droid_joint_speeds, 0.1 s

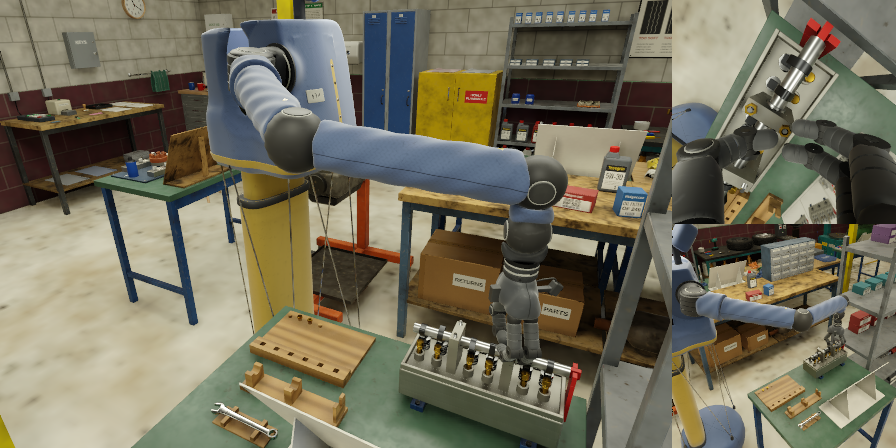R joints 81 36 -87 63 -84 -5 166, 937 -361 175, 0 1 -100, 66 -75 -1, 9, tips 0 -18 159, 15 18 162, -15 8 157. Torso joints 888. Camera 1124 -1099 763, -59 70 -41, 77 64 -2

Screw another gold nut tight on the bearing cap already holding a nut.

[0.00, 0.00, 0.00, 0.00, 0.00, 0.00, 0.00, 0.91, 0.000, 0.000, 0.000, 0.000, 0.000, 0.000, 0.000, 0.010, 0.012, 0.000]
